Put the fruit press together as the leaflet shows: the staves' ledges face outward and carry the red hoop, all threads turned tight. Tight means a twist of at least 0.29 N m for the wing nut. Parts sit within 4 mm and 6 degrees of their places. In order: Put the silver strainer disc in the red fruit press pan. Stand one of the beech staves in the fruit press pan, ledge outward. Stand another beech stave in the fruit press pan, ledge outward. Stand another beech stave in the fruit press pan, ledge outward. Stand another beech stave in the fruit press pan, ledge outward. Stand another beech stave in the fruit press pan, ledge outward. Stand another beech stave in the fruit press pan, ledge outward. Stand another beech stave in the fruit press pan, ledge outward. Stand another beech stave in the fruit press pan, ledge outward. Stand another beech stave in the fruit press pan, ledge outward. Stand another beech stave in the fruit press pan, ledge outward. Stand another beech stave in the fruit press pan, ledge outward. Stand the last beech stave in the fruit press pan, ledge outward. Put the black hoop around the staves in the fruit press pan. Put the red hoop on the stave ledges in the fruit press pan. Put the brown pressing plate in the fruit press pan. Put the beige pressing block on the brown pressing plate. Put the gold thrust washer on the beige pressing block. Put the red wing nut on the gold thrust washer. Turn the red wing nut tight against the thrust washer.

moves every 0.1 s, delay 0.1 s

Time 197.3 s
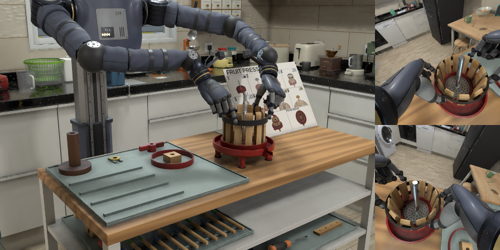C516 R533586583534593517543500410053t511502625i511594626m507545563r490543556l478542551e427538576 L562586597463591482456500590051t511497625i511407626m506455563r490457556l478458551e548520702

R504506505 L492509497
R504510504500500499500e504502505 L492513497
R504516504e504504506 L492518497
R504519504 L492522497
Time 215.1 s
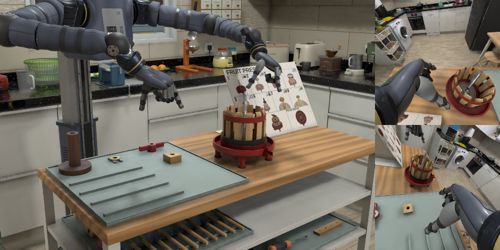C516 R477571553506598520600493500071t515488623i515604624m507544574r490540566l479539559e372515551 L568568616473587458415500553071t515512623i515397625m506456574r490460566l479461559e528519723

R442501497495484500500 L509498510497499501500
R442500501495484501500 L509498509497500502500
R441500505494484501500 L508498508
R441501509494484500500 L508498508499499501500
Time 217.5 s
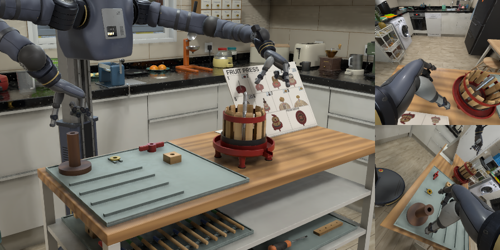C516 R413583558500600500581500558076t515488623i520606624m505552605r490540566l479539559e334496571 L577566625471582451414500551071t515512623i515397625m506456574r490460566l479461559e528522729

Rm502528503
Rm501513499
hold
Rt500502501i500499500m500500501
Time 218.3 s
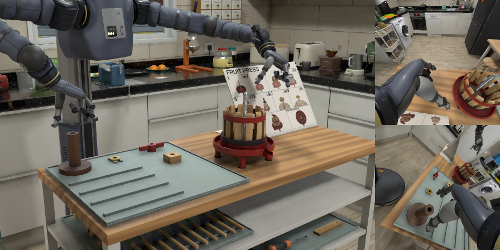C516 R413584558500600500581500558084t515497624i523596626m506595625r490540566l479539559e334496570 L577566624471582451414500551071t515512623i515397625m506456574r490460566l479461559e528522729

R500507500i500490500m500488500
R500507500t500500498i500489500m500488500
R499507500t500506499i500494500m500495500
R499508500t500509500i500496500m500496500
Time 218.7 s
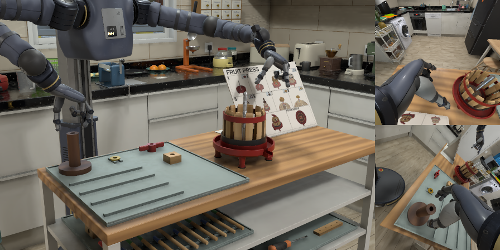C516 R413586558500600500581500558064t515504625i523584626m506582625r490540566l479539559e335497569 L577566624471582451414500551071t515512623i515397625m506456574r490460566l479461559e528522729

R499510500t500510500i500496500
R500512500t500501500i500497500m500497500
R500512501t501506499i500493499m500495499r500500498l500501498
R500511500t500500499i500499500m500499500r500500501l500501500
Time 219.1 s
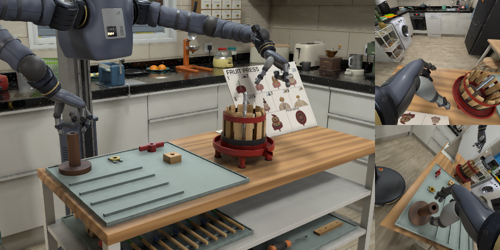C516 R412591558500600500581500558050t515513625i523578626m506578625r490540566l479539559e336498568 L577566624471582451414500551071t515512623i515397625m506456574r490460566l479461559e528522729

R500507500t500508499i500497499m500498499r500500499
R500504501t500501500i500503500m500503500r500500501l500500501
hold
R500500500
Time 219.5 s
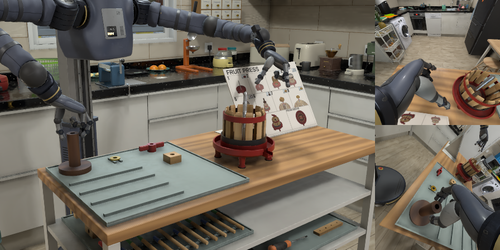C516 R412594558500600500581500558043t515518624i523575625m506576625r490540565l479540559e338499567 L577566624471582451414500551071t515512623i515397625m506456574r490460566l479461559e528522729

hold
hold
Rt500505500i500496500m500496500
hold
Ri500496500m500496500
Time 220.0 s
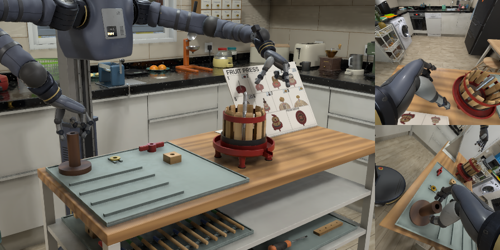C516 R412594558500600500581500558043t515518624i523576625m506576625r490540566l479539559e338499567 L577566624471582451414500551071t515512623i515397625m506456574r490460566l479461559e528522729

Rt500504500i500496500m500496500
Ri500496500m500496500
Rt500503500i500496500m500496500
Rt500498500i500496500m500496500
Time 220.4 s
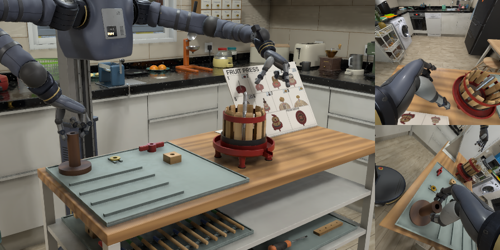C516 R412594558500600500581500558034t515522624i523571625m506571625r490540566l479539559e338499567 L577566624471582451414500551071t515512623i515397625m506456574r490460566l479461559e528522729

Ri500496500m500496500
Ri500496500m500496500
Ri500501500m500496500
Rm500496500
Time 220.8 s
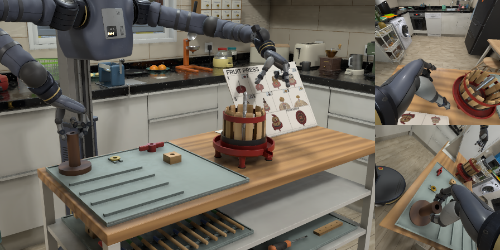C516 R412594558500600500581500558032t515520624i523567625m506567625r490540566l479539559e338499567 L577566625471582451414500551071t515512623i515397625m506456574r490460566l479461559e528522729

Rt500505500i500498500m500499500
Rt501513498i500493499m500496498r500501498l500500498
Rr500500497l501500497
R500499500t500509498i499495499m500495498
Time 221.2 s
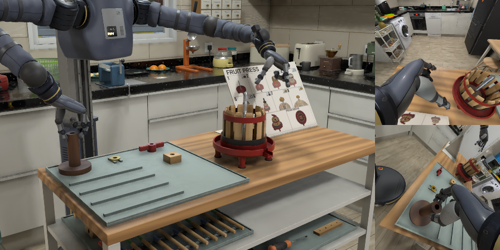C516 R412594558500600500581500558029t515523624i524567625m506566625r490541565l478539558e338499567 L577566624471582451414500551071t515512623i515397625m506456574r490460566l479461559e528522729

R500495500t500511498i499494499m500494498r500500497l501501498
R500490501t501513497i499493498m500493497r500500497l501500498
R501482502l500500498
R504474503t501515497i499492498m500492498r500500497l500500498
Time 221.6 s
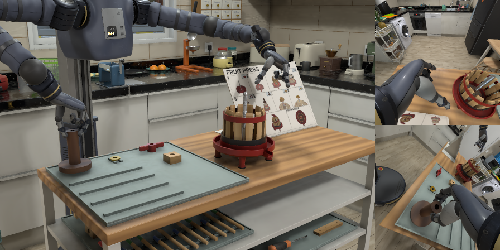C516 R412592559500600500581500558028t515523624i524566625m506565625r490540561l479540555e337498568 L577566624471582451414500551071t515512623i515397625m506456574r490460566l479461559e528522729

R511466508500501500500t501517496i499491498m499491497l500500498
R519461514500502500500t501519495i498490497m499490497r500501497l500501498
R525457519500502500500t501521495i498489497l500501498
R529455522500502500500r500501498
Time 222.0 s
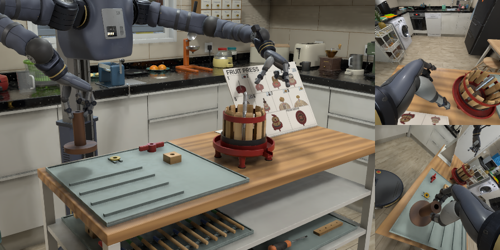C516 R418576563500600500582500557026t515524624i524566625m506563625r490541558l479540553e334495571 L577566624471582451414500551071t515512623i515397625m506456574r490460566l479461559e528522729

R531454523500503500500l500501499
R531454523500503500500t502521494r499501499l500501499
R531455523501503500500
R532457522501503500500
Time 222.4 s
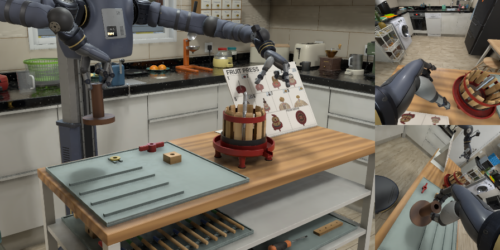C516 R432556572500600499584501554026t515524624i523566625m506564625r490542557l478542551e335495569 L577566624471582451414500551071t515512623i515397625m506456574r490460566l479461559e528522729

R536464520501503500500i499488496r500501499
R542474519500503500500
R550487517500503500500
R556495515501503499500
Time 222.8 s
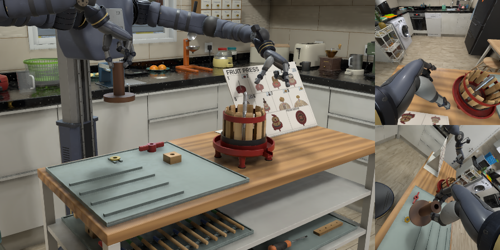C516 R449542581499600499587501550026t515524624i524566625m506564625r490542556l478542551e349503559 L577566625471582451414500551071t515512623i515397625m506456574r490460566l479461559e528522729

R558499514501503499500e565522480
R557499514500503500500 Le501498499
R557499515499503500500
R557500515
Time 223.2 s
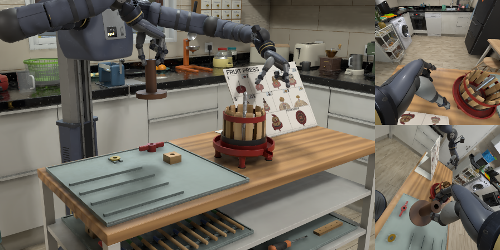C516 R474542587499600500589501546026t515524624i524566625m506564625r490542556l478542551e378513550 L577566624471582451414500551071t515512623i515397625m506456574r490460566l479461559e528522729

R557500514500502499500
R557499512500503499500
R558495507499503499500
R557491503499503499500
